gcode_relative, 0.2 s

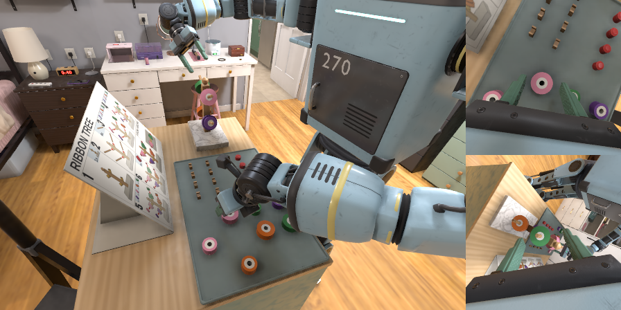R 326 -497 261, -26 69 -68, -61 43 67, 72. L 450 43 59, 3 -46 -89, -100 -7 0, 63. Base. Camera 637 368 530, -39 -68 -62, -88 47 4

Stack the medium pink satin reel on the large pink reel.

T2 G91 G1 X-0.3 Y-1.9 Z-21.4
